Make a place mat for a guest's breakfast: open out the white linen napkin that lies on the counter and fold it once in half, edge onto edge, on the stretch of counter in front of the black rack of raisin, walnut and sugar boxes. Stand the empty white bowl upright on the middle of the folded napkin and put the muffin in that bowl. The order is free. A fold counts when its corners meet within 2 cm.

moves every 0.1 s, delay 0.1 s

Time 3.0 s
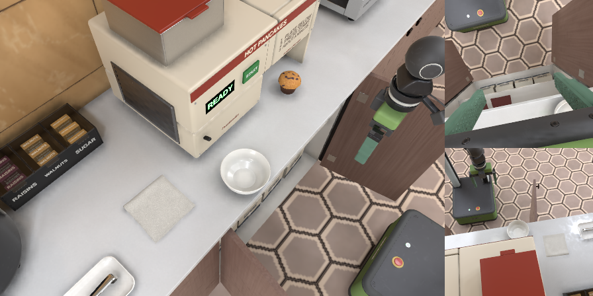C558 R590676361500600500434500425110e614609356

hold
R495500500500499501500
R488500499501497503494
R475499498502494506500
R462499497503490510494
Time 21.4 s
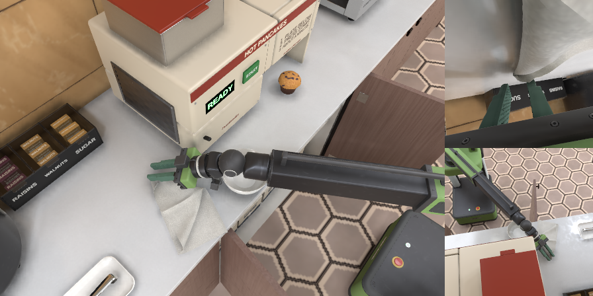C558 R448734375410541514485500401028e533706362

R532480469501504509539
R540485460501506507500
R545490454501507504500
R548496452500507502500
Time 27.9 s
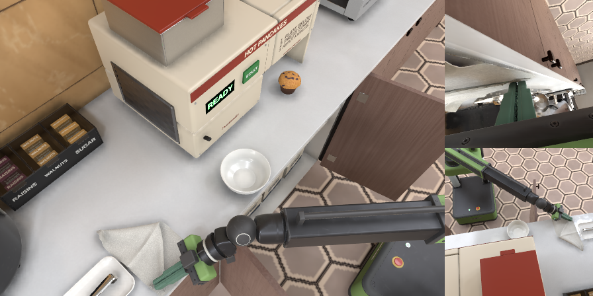C558 R459739295421549464541500409002e538706321

hold
R500500500
R500495504499501502500
R500489508498502505500
R500483513497504508500
R500479516496505509495
R500477520496507510500
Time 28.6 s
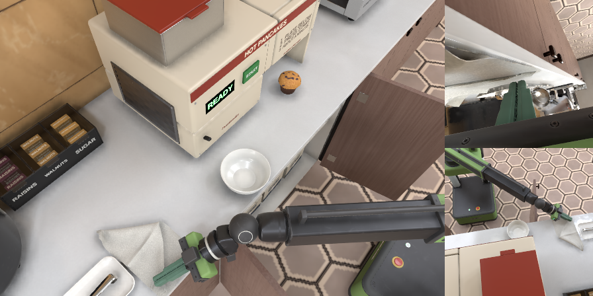C558 R459735298417543465539500408001e541706323

R500476524496508510500
R500475528496509511500
R499474533497510511500
R499475538497512511500
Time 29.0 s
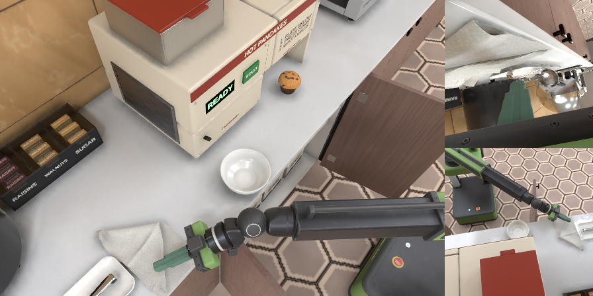C558 R459728305410533470531500405000e544706326

R499476543498514510500
R499478548498516509500
R499481551499517508500
R499485549499517506500
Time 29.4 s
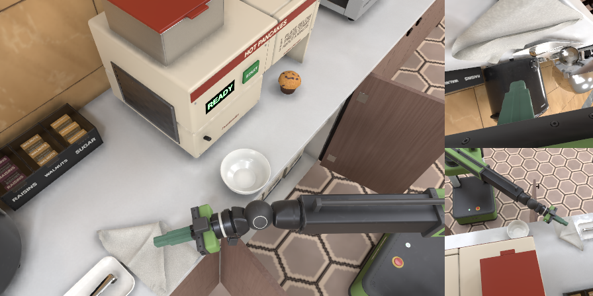C558 R459720319404521484516500401000e549706330

R499488545500515505500
R499492542500515504500
R498496544500515502500
R498500547500516500500
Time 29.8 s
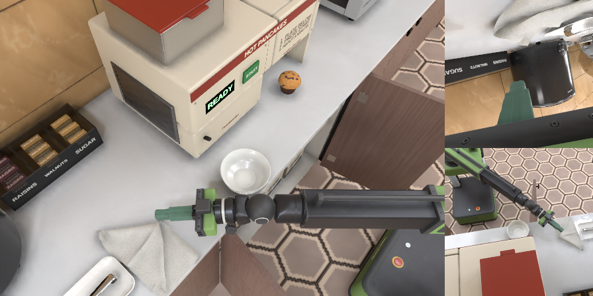C558 R459716335401515502498500400000e550706334

R498504552500517498500
R498508555499518496500
R498513555498519495500
R498517552498518493500
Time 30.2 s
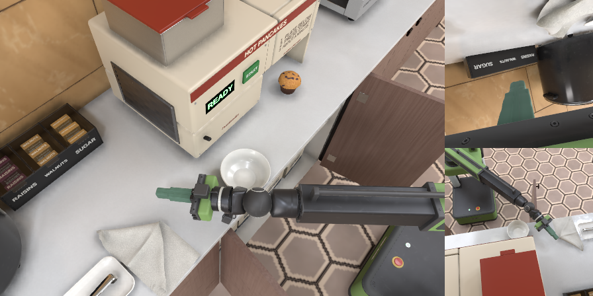C558 R458717352404517521479500402000e548706338

R498521547497516491500
R498523542496514490500
R498525537496512490500
R498524532496511490500
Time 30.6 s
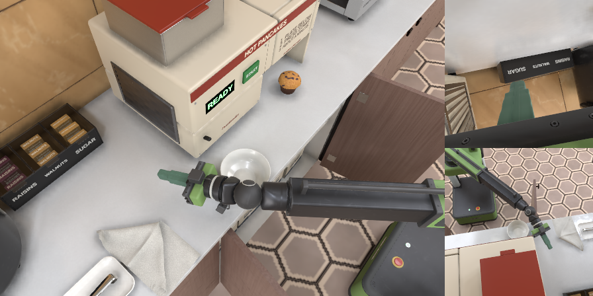C558 R457724369411526538461500408000e542706342

R498523527495509490500
R499521522495508491500
R499519518496506492500
R499516515496505493500
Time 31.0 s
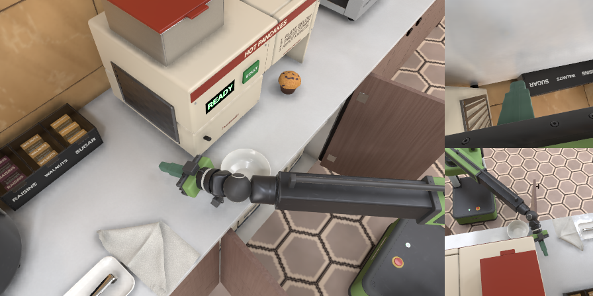C558 R456732380421539547449500414000e534706347

R499513512497504495500
R500511510497503496500
R500507506498502497500
hold
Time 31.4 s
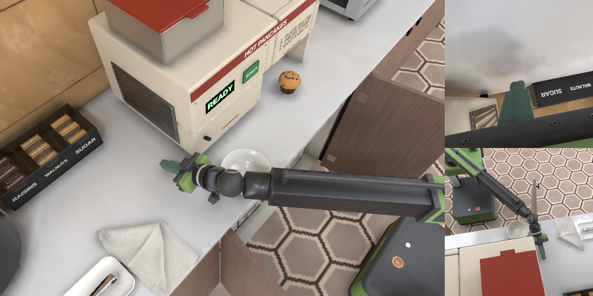C558 R456737384425546549445500416000e531706350

hold
hold
R500493497502500503500
R501485493504500506510
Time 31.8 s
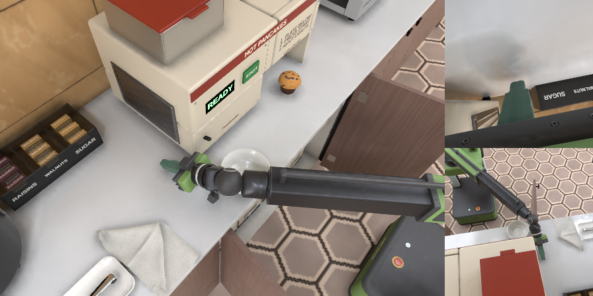C558 R456737385426546549445500417000e531706350

R502479483505500508506
R503477474506499509513
R503480462505498508500
R503483452504497506519
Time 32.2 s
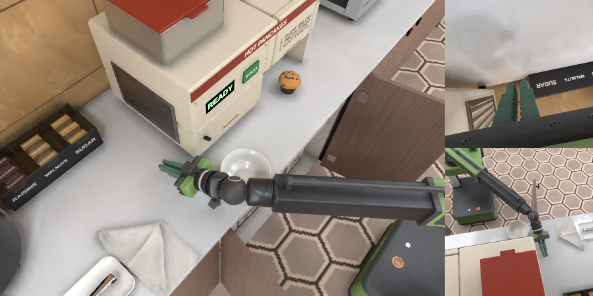C558 R457731378422537551445500416013e534706344

R503487444503496505500
R504490437502495504510
R504492432502494503500
R505495427501493502500
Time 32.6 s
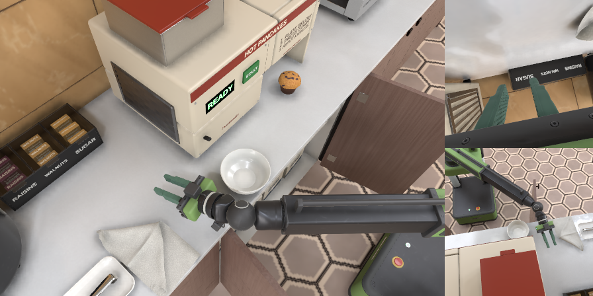C558 R458727359418530548450500414036e538706329

R505497423500493501500
R505500421500493500500
R504503424500493499500
R504505428499493498500
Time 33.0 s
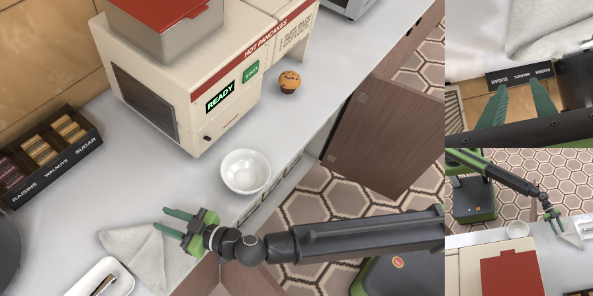C558 R460726329413529541458500409036e543706305

R504507435499493497500
R503509440498494496500
R502511446498496495500
R502513453498497495500
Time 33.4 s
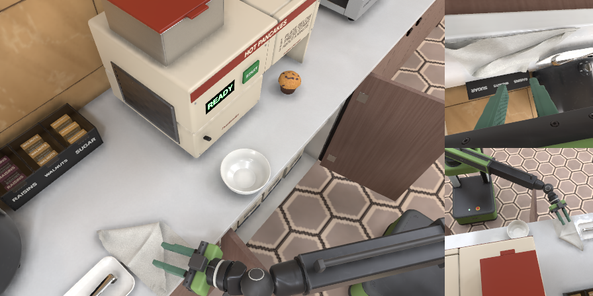C558 R461729308412533534464500407036e544706290

R502515464497498494500
R501515476497499493500
R500512487
hold
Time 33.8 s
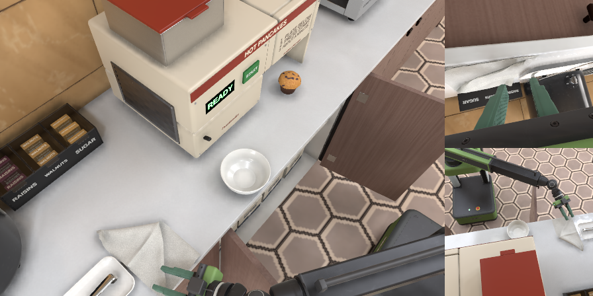C558 R462733298414540532465500406036e544706283

hold
hold
hold
R499506501499500497500
R499512501498500495500
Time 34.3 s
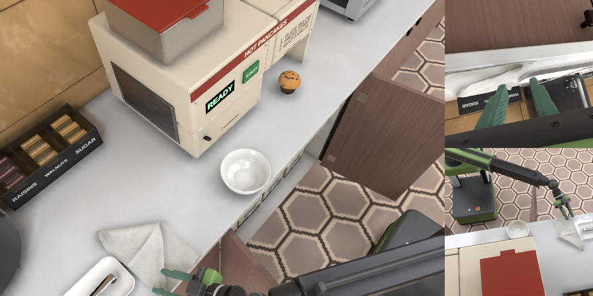C558 R462734297415541532465500406036e543706282

R499514501498500493500
R499513500498500494500
R500509500
R500505500499500498464
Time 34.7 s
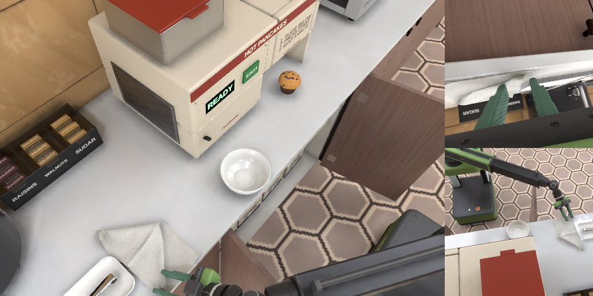C558 R461738297417547531465500406036e541706283

hold
hold
hold
hold
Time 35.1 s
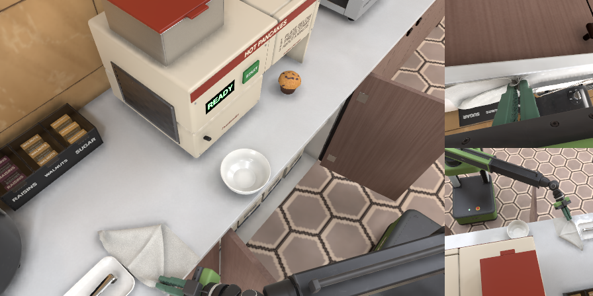C558 R461739297418549530465500406003e540706283

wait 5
R500499501
R500494503501500503500
R500487507502500506500
R500480512503501509500
R500476517504501510500
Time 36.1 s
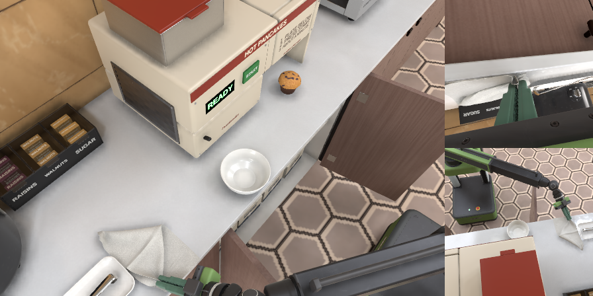C558 R461737298417546531465500406003e541706284

R499478519504501509500
R499481518503501508500
R499488513502501505500
hold
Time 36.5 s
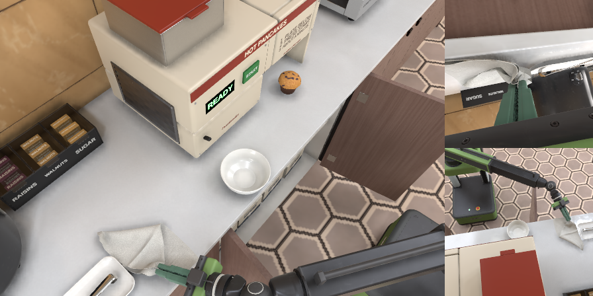C558 R461730305413535534464500407003e544706288

hold
hold
hold
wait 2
R501504495499499498500
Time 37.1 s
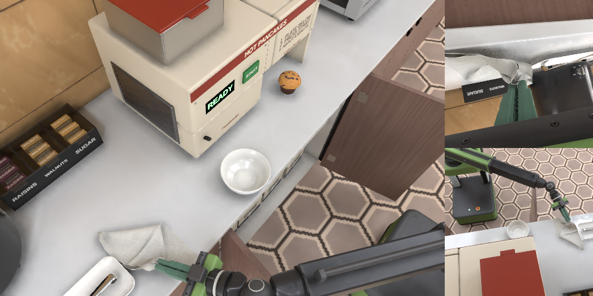C558 R461729306412534534464500407003e544706289

R501508489499499497500
R501513483498499494500
R500516481497499493500
R500518481497499492500
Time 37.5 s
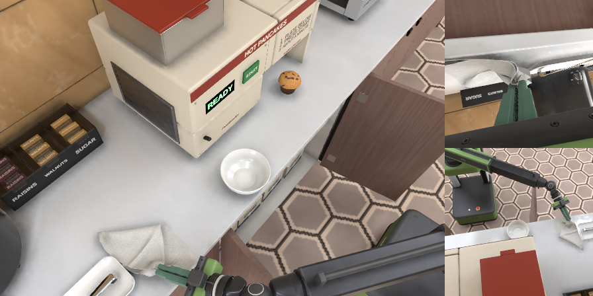C558 R461732302414538533464500407003e544706287

R501518483497499492500
R501516488497499492500
R500514494497500494510
R500509498498500496509
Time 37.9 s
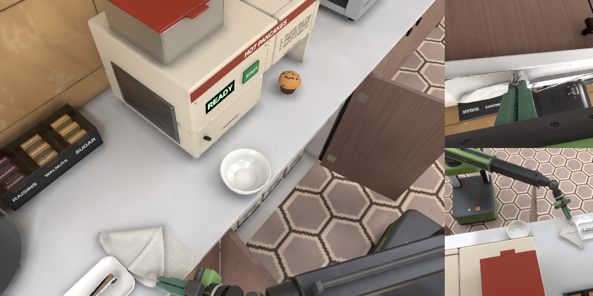C558 R462738297417547531465500406011e541706282

R500505499499500498514
R500502500
R500501500500500499521
hold
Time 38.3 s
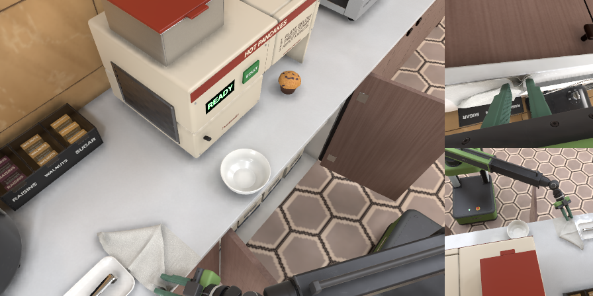C558 R462739296418549530465500406037e541706282

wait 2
R499500500500500500500
R499494501501500503500
R499488501502500506500
R500483501503500507500
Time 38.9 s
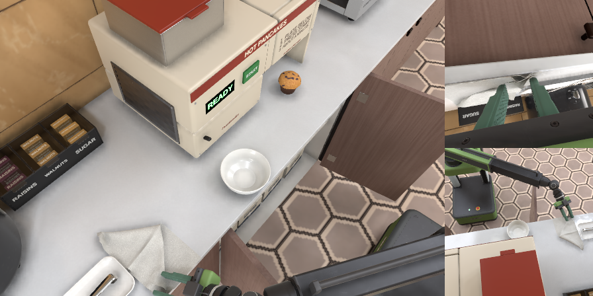C558 R461738296417547531465500406037e541706282

R500483500503500507500
R500488500502500505500
hold
hold
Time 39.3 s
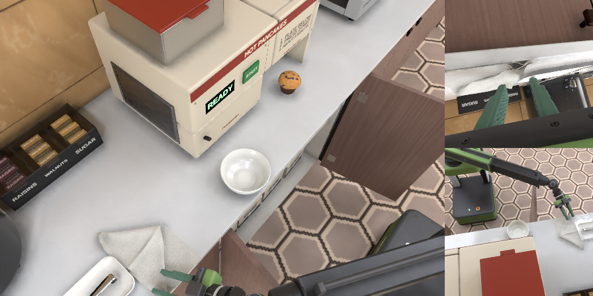C558 R462733297414540532465500406037e543706282

hold
hold
R499500500500492500496
R499500499500483500492
R500500500500474500500
